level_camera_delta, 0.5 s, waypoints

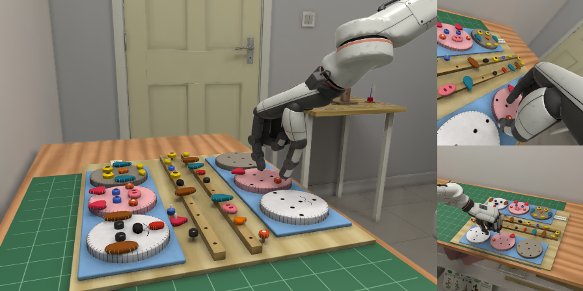R 116 244 737, -7 100 6, -70 -9 71, 21, tips 21 37 177, 22 96 178, 8 62 105, -14 57 94, -31 55 84. Base. Camera 321, 0 26 96, 100 -1 0

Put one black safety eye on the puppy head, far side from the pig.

R378497348500535500501t500499500i500501500m500500500r500500499l500500500 B500500500
